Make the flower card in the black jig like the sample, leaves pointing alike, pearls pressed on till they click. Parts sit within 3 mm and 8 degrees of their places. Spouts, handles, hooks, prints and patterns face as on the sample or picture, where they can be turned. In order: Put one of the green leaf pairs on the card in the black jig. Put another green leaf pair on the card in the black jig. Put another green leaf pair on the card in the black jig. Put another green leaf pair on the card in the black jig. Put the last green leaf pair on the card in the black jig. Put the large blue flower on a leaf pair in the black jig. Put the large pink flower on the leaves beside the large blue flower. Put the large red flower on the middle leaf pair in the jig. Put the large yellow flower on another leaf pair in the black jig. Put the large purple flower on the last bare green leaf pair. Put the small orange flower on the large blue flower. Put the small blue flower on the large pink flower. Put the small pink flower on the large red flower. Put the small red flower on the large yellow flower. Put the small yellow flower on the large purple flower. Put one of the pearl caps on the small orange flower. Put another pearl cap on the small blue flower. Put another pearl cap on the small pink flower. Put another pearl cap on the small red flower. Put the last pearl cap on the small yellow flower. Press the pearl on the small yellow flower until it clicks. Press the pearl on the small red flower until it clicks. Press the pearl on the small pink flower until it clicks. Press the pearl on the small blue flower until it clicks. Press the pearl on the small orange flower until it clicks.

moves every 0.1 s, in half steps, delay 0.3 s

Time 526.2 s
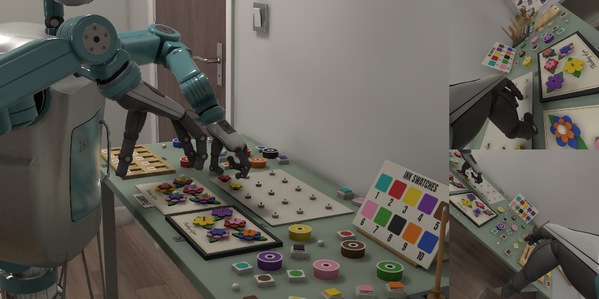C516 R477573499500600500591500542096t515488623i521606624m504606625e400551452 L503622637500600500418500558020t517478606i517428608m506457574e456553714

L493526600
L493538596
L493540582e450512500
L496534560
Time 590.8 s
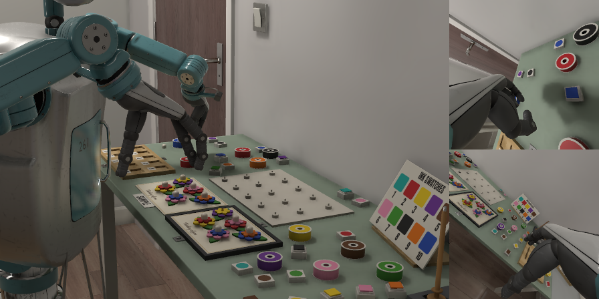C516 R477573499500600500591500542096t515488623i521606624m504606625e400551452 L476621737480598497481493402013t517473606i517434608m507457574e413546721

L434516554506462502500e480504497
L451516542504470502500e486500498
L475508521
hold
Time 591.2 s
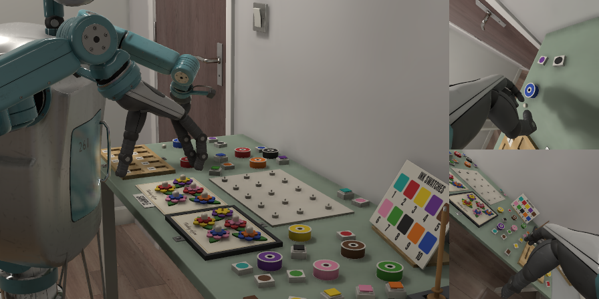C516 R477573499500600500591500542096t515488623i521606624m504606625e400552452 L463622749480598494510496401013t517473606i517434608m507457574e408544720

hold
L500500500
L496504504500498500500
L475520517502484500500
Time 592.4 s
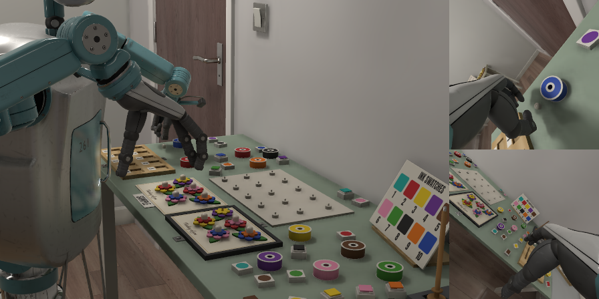C516 R477573499500600500591500542096t515488623i521606624m504606625e400552452 L449631759481598491541500409013t517473606i517434608m507457574e409546721

L508510504500500502500
L514520506
L514528504
L506528502
L500522500
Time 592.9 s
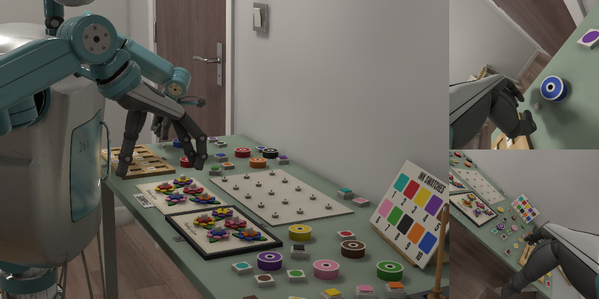C516 R477573499500600500591500542096t515488623i521606624m504606625e400552452 L449632760481598492541500409013t517473606i517434608m507457574e410546721

L500516500
L500510500
L500506500
L500504500
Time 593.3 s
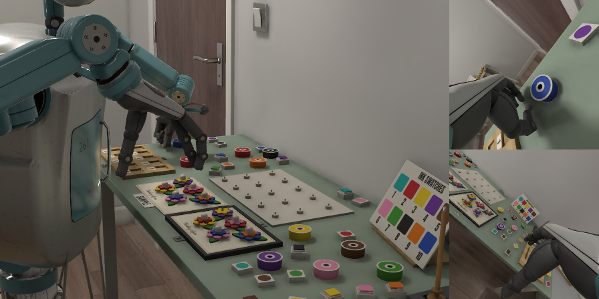C516 R477573499500600500591500542096t515488623i521606624m504606625e400552452 L451637760481598491541500409013t517473606i517434608m507457574e414548722

L500502500
hold
Lt500497500i500503500
Lt500495500i500505500
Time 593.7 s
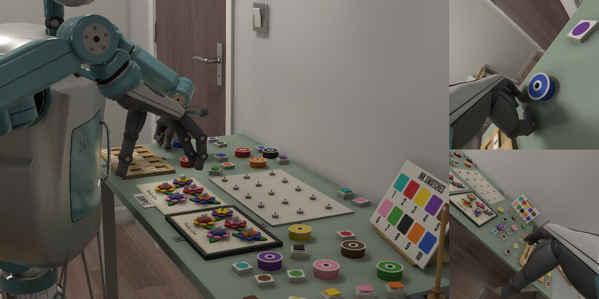C516 R477573499500600500591500542096t515488623i521606624m504606625e400552452 L451639760481598491541500409013t517473606i517434608m507457574e415549722

hold
Li500505500
Lt500498500i500505500
Li500505500
Lt500502500i500501500
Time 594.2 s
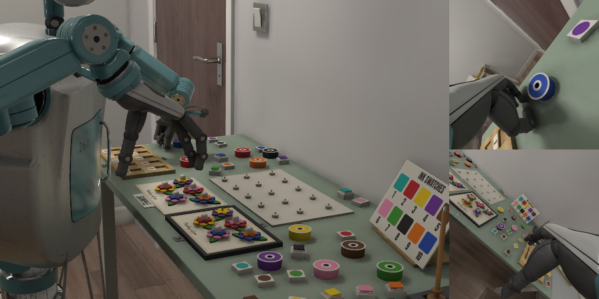C516 R477573499500600500591500542096t515488623i521606624m504606625e400552452 L451639760481598492541500409006t517469606i518438608m507457574e415549722

Lm499500499
hold
Lt500498500i500501500m500500498
hold
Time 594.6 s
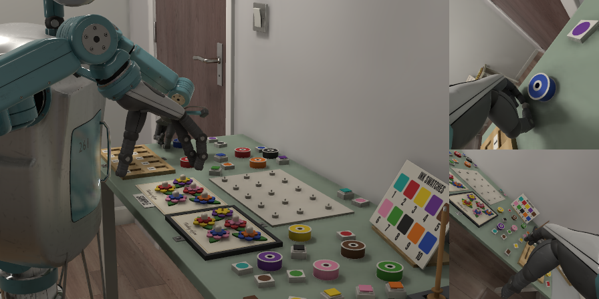C516 R477573499500600500591500542096t515488623i521606624m504606625e400552452 L451639760481598492541500409005t517469606i518441608m507457574e415549722

L500498500
L500496500
L500492500i500501499
L500486500
L500476500
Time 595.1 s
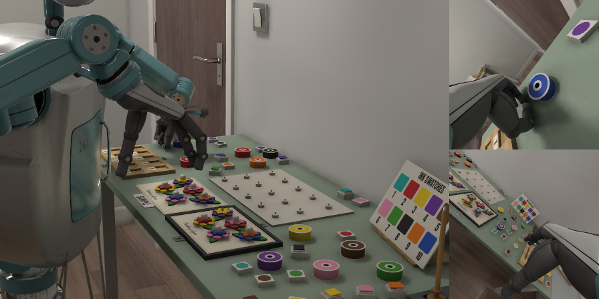C516 R477573499500600500591500542096t515488623i521606624m504606625e400552452 L451639760481598491541500409004t517468607i518441608m507457572e415549722

L502464498
L506450486500504500500
L513440468500510500500e470490495
L526442443500516500500e474494495
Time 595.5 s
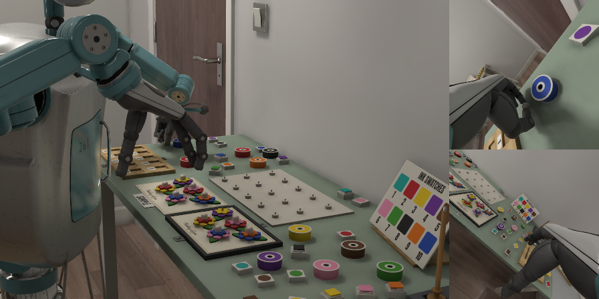C516 R477573499500600500591500542096t515488623i521606624m504606625e400552452 L451636760481598492541500409004t517468607i518441608m507457572e413548722

L535454421500518500500
L541474407500520502500
L543488399498520502500
L544498397498520500500
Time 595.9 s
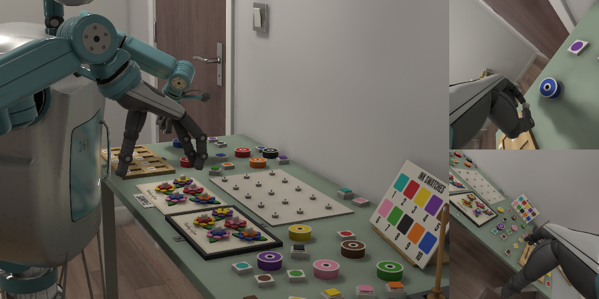C516 R477573499500600500591500542096t515488623i521606624m504606625e400551452 L454624754481598493535500406004t517468607i518441608m507457572e407545721

L544500397498520500500
L544500397500520500500
L542502397500520500500
L540502397498520500500
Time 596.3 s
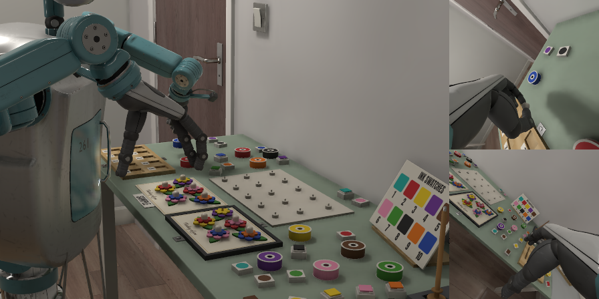C516 R477573499500600500591500542096t515488623i521606624m504606625e400552452 L463621733479598496521501402004t517468607i518441608m507457572e411546721

L538502395498518502500
L538500395498518502500
L535502399498518500500
L527502423498516500500e575520483
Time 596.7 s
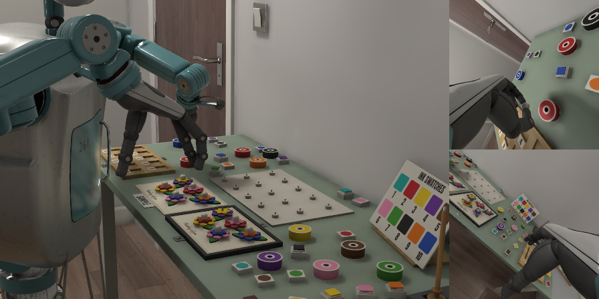C516 R477573499500600500591500542096t515488623i521606624m504606625e400552452 L472621712479598499506501400004t517468607i518441608m507457572e424551722

L518500447500510500500e557502486
L513498462500508500500e547488486
L511502464500506502500
L511500464500506500500
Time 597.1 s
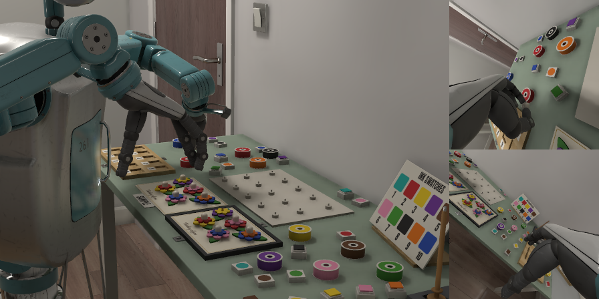C516 R477573499500600500591500542096t515488623i521606624m504606625e400551452 L478621692479598501494500400004t517468607i518441608m507457572e441558720

L514500452500508500500e551496480
L523500427498514500500e579488459
L529500403498518500500e604482436
L530500393500520500500e613468418
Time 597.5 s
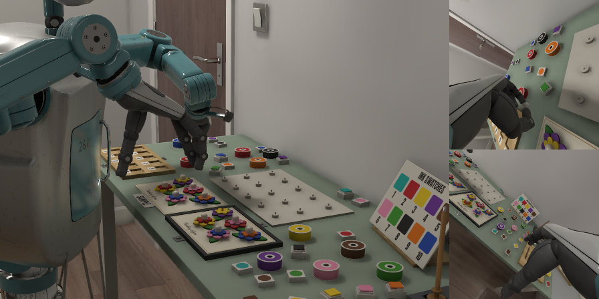C516 R477573499500600500591500542096t515488623i521606624m504606625e400551452 L481621684479598503489501401004t517468607i518441608m507457572e451556716

L528500391500520500500e610456400
L528500391498520500500e596450391
L526500393498520500500e578464391
L526500393500522502500e564476390
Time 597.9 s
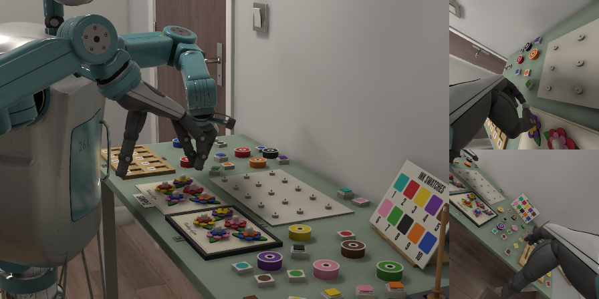C516 R477573499500600500591500542096t515488623i521606624m504606625e400551452 L486621666480598505477500403004t517468607i518441608m507457572e471552704

L524504391498522500500e554480384
L524512389498520500500e544492385
L522522393498520500500e532512391
L520534399498520500500
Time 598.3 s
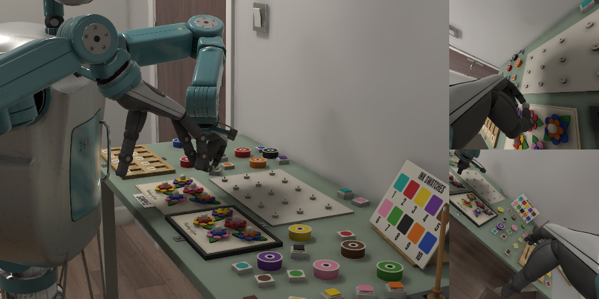C516 R477572499500600500591500542096t515488623i521606624m504606625e400551452 L492621644480598509463501407004t517468607i518441608m507457572e489545681

L517540413498520500500
L514536434500516500500
L509524458500512500500
L503510482
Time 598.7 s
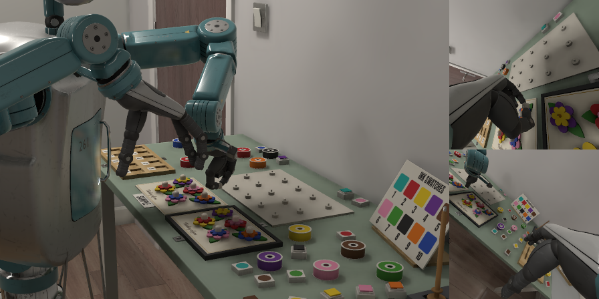C516 R477572499500600500591500542096t515488623i521606624m504606625e400551452 L497625622482598511450500414004t517468607i518441608m507457572e496546658

hold
hold
hold
hold
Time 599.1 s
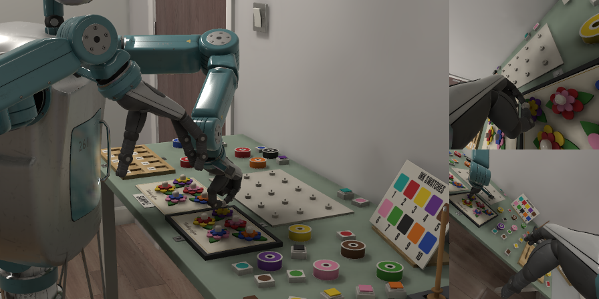C516 R477573499500600500591500542096t515488623i521606624m504606625e400551452 L499631612482598513442500418004t517468607i518441608m507457572e497550648

L500504500498500498500
L500506500
L498508500
L498508500
L500506500
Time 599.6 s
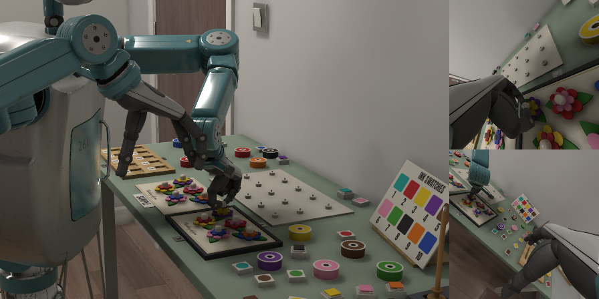C516 R477573499500600500591500542096t515488623i521606624m504606625e400551452 L499631612483598512442500418004t517468607i518441608m507457572e497550648

L502504500
L500504500
L500504500
hold
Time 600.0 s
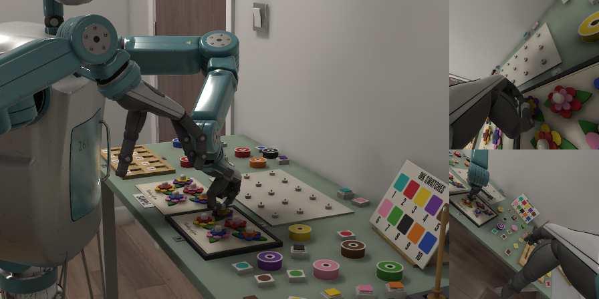C516 R477573499500600500591500542096t515488623i521606624m504606625e400551452 L499633612483598512442500418004t517468607i518441608m507457572e497551648

Li500501500
hold
hold
hold
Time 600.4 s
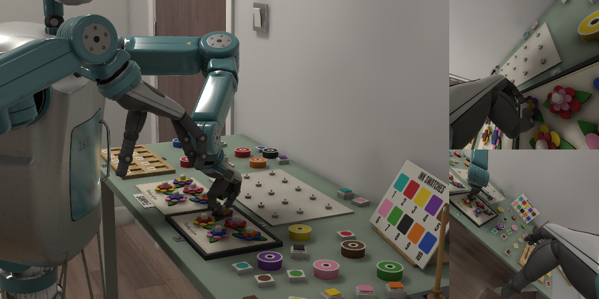C516 R477573499500600500591500542096t515488623i521606624m504606625e400551452 L499633612483598512442500418004t517468607i518441608m507457572e497552648

Li500500499
Lt500501500i500499500
Lt500502500i500498500
Lt500504501i500497500
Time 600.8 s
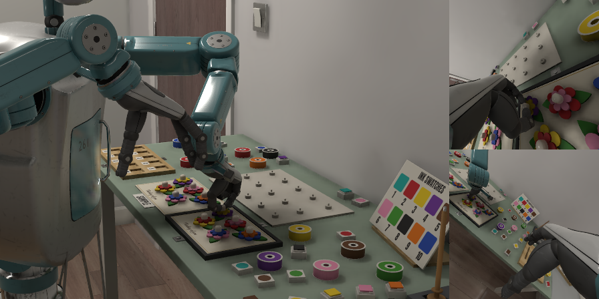C516 R477573499500600500591500542096t515488623i521606624m504606625e400551452 L499633612483598512442500418004t517468607i518441608m507457572e497552648

Lt500504500i500497500
Lt500504500i499494500m500500501
Lt500502500
Lm500500502
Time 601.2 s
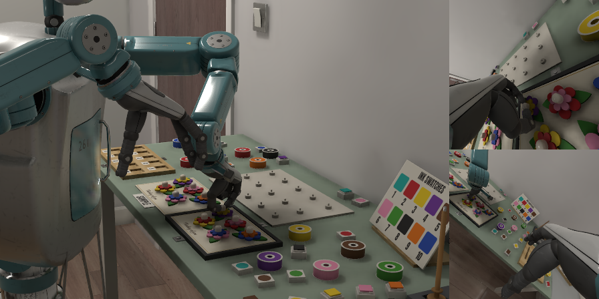C516 R477573499500600500591500542096t515488623i521606624m504606625e400551452 L499633612483598512442500418008t517470607i518439608m507457572e497552648

hold
L500498500
L500494500
L500488500
L500482500
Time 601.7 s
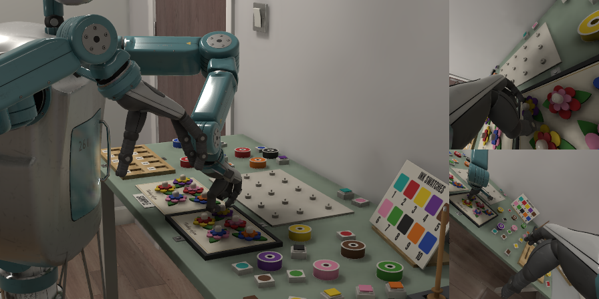C516 R477573499500600500591500542096t515488623i521606624m504606625e400551452 L499633612483598512442500418013t517473607i517433608m507457574e497552648

L500472500500502496500
L498460500504506488500
L496458498507512478500e499466480
L494468496509516472500e497470466
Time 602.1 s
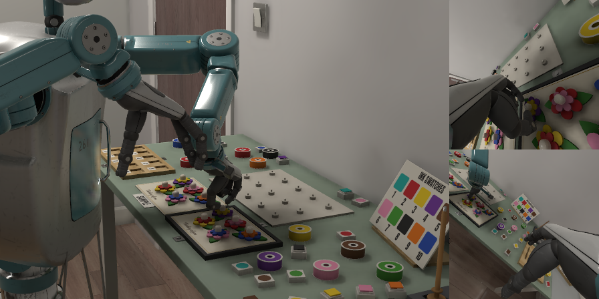C516 R477573499500600500591500542096t515488623i521606624m504606625e400551452 L499631612483598512442500418013t517473607i517433608m507457574e497551648

L494482496511516468500
L496492496511516466500
L496500496511516470500
L496502496509514476500e497518464
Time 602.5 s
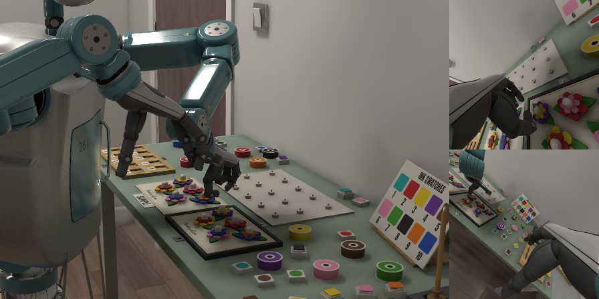C516 R477573499500600500591500542096t515488623i521606624m504606625e400552452 L499623611498599516437511423013t517473607i517433608m507457574e497545645

L496502498507510484500e501526484
L498500500502504492500
hold
hold
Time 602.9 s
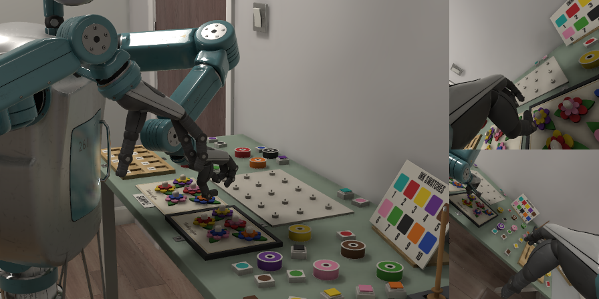C516 R477573499500600500591500542096t515488623i521606624m504606625e400551452 L499622611521595523433531432013t517473607i517433608m507457574e496546636

hold
Lt504498500i500496502m500500501
Lt525485502i499483509m499501515
Lt543467495i501450505m497471545
Lt544451482i503439494m497419544
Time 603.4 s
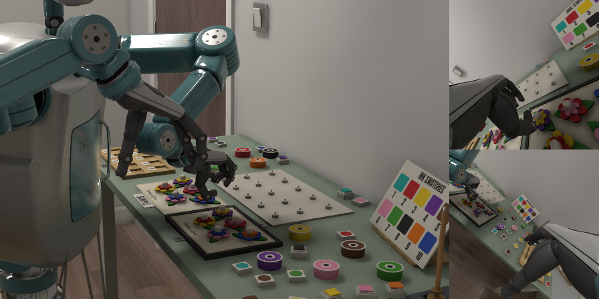C516 R477573499500600500591500542096t515488623i521606624m504606625e400551452 L499622611525594523433534434013t517473607i517433608m507457574e496548636

Lt523444470i510446481m499398514
Lt496451468m501423486
Lt487470480
Lt489488492i501502502m500493494
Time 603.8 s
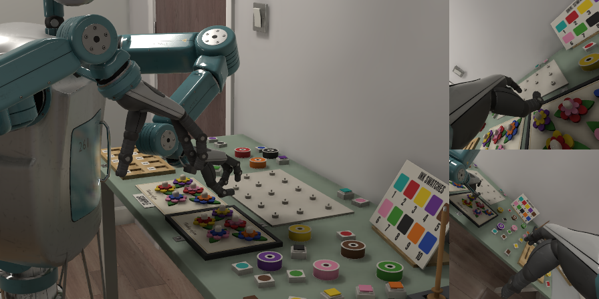C516 R477573499500600500591500542096t515488623i521606624m504606625e400551452 L499622611525594523433534434022t560445604i517386616m504429621e496548636

Lt497505505i494523519m499519511
Lt495522513i491555529m499567515
Lt485536513i492579521m501596483
Lt472544503i498569507m503577457
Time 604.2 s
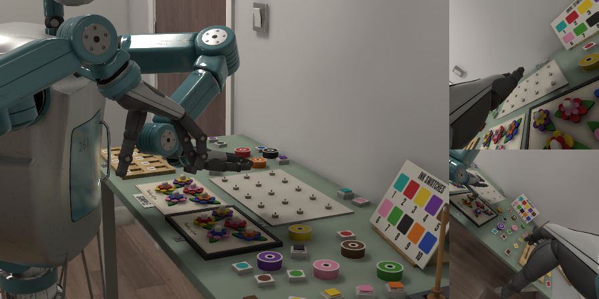C516 R477573499500600500591500542096t515488623i521606624m504606625e400551452 L499622611525594523433534434026t559397574i526359600m504353608e496548636

Lt472538497m502536457
Lt480525496i501516497
Lt490510495i500506498m500502493
Lt496503497m500500495
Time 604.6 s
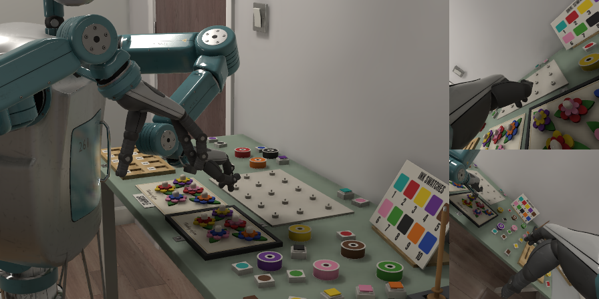C516 R477573499500600500591500542096t515488623i521606624m504606625e400551452 L499622611525594523433534434000t542430587i516435628m505449599e496548636

L500508500t499501498m500500496
L500524500502500500500t499501498
L500530500
L500522500
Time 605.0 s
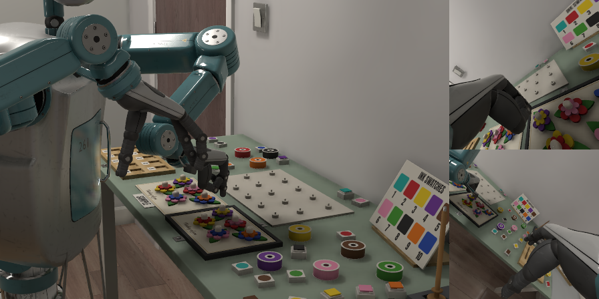C516 R477573499500600500591500542096t515488623i521606624m504606625e400551452 L499622611525594523433534434000t523455583i517452625m506457577e496548636

L500514500t499499498
L500514500
L498518500
L498524500t499499499i499498501
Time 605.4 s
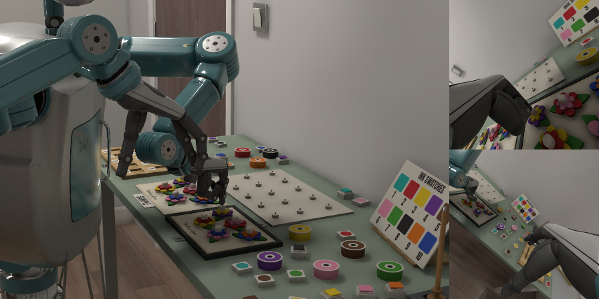C516 R477573499500600500591500542096t515488623i521606624m504606625e400551452 L499627611525594524433534434000t522457582i518454624m506456574e496551635

L498526500i499497501e500524502
L498526502
Li500501500
Li500502499
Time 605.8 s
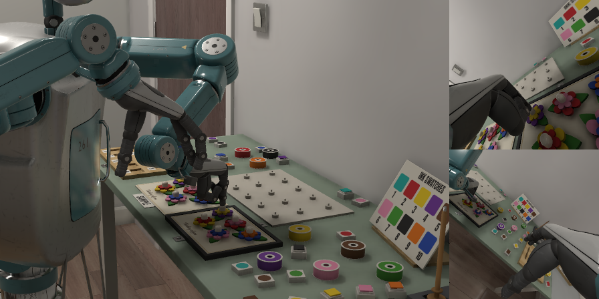C516 R477573499500600500591500542096t515488623i521606624m504606625e400551452 L499628611526593524434536434000t521456581i517452625m506456574e496552634

hold
hold
Li500501500
hold
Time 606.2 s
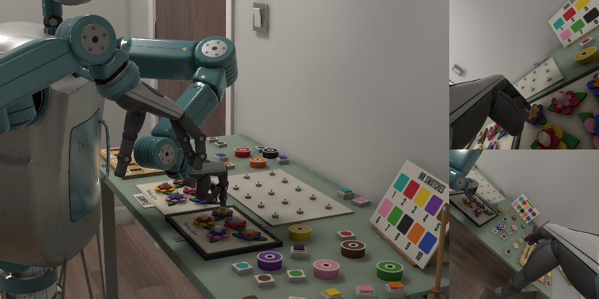C516 R477573499500600500591500542096t515488623i521606624m504606625e400551452 L499628610526593524434536434000t521456580i517450625m506456574e496554634

hold
L500518502
L500508502i500502499
L500494502i500503499
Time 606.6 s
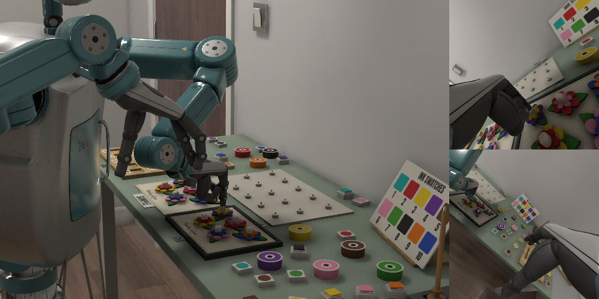C516 R477573499500600500591500542096t515488623i521606624m504606625e400551452 L499628610526593524434536434000t521456580i517451625m506456574e496554634

L498480500500500504500e500478502
L490474490498502504500
L483478475496506506500i500499500
L469492457494508508500
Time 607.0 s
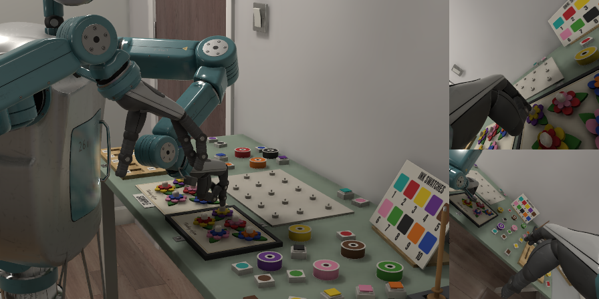C516 R477573499500600500591500542096t515488623i521606624m504606625e400551452 L499627611525594524433535434000t521456580i517453624m506456574e496553635

L460504445494510508500i500498501
L462512451494510508500i500498501
L473516465494508508500
L489516484
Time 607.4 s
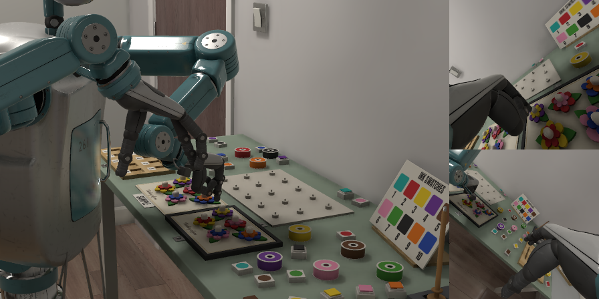C516 R477572500500600500591500542096t515488623i521606624m504606625e400551452 L495623606522595521430530436000t521456580i518455624m506456574e496550633

L498514496
L500516500
L500518500e500520502
L498522500e500524502
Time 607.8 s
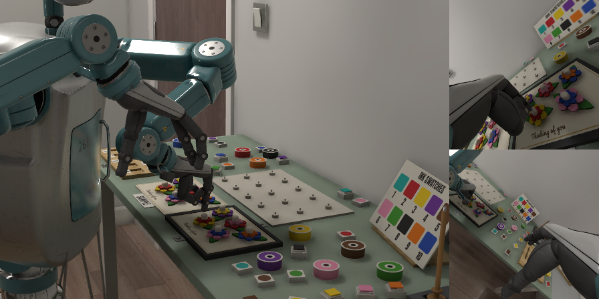C516 R477573500500600500591500542096t515488623i521606624m504606625e400551452 L489626598519597516425525438000t521456580i518453624m506456574e495554627

L498526502i500501500
L498526502
Li500502499
L498526502
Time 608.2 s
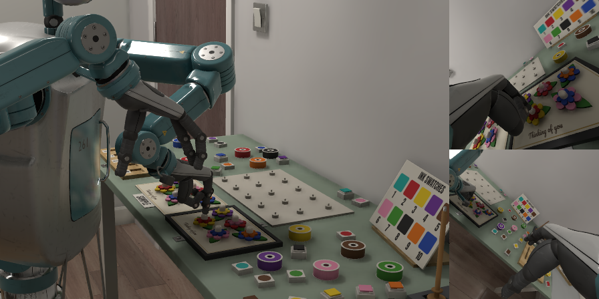C516 R477572500500600500591500542096t515488623i521606624m504606625e400551452 L489628598520597516425525438000t521456580i517451625m506456574e495556627

hold
Li500501500
hold
hold
